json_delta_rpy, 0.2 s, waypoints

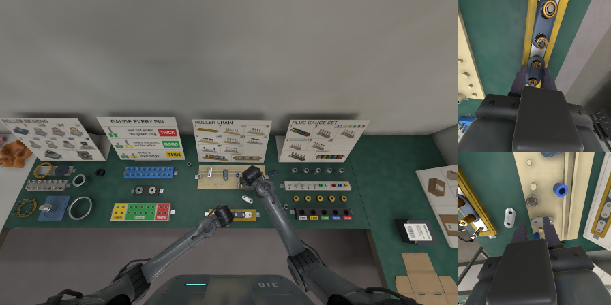R 365 -99 84, 0 0 -100, 100 0 0, 36. L 201 22 53, 0 0 -100, -100 0 0, 32. Base. Head 0 69. Camera 216 0 950, 36 0 -93, 0 -100 0

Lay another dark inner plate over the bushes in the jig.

{"left": {"position": {"x": 0.0, "y": 0.0, "z": -16.0}, "grip": 0.26}, "base": {"forward": 0.0, "left": 0.2, "turn_left": 0.0}}
